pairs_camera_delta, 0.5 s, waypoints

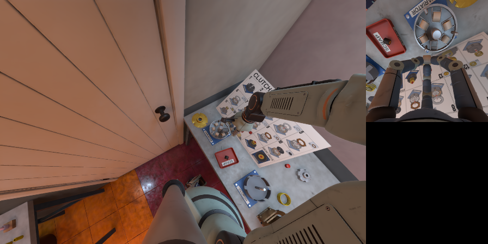R 264 35 629, 0 37 93, 51 -80 31, 10, tips 0 -16 146, 14 8 146, -6 4 142. Base. Camera 718, 0 -36 -93

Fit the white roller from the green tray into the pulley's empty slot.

position x=-13 y=-4 z=+45 rotation rx=+0.4 ry=-0.1 rz=+0.4 grip=-10 thumb thumb_x=+0 thumb_y=+10 thumb_z=-4 index index_x=-10 index_y=-13 index_z=-8 middle middle_x=+2 middle_y=-1 middle_z=-2 | base forward=+0 left=+0 turn_left=+0.0
